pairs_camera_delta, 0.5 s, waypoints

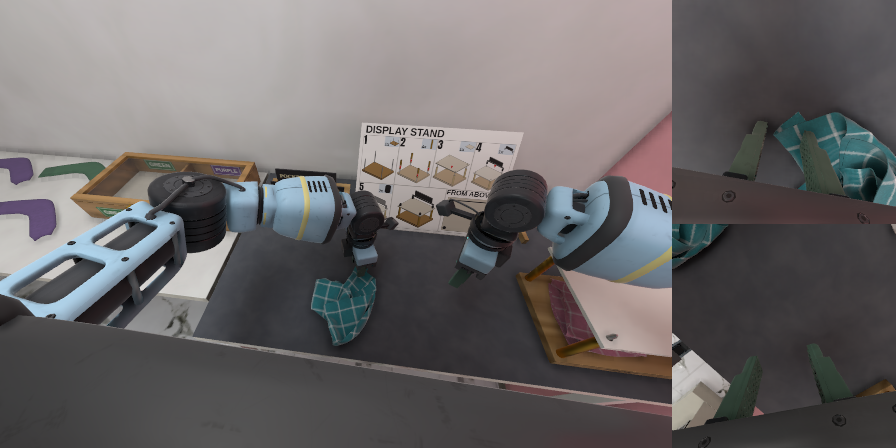R 262 101 510, 0 65 76, 55 -64 54, 48. L 61 114 657, 1 66 75, 22 73 -65, 36. Base. Head 8 50. Camera 1389, 0 -64 -76

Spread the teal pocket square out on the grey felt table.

R: position x=+0 y=-1 z=+0 | L: position x=+1 y=+6 z=-3 rotation rx=+0.1 ry=+0.1 rz=+0.2 grip=-22 | base forward=+0 left=+0 turn_left=+0.0 | head pan=+0.0 tilt=-0.1
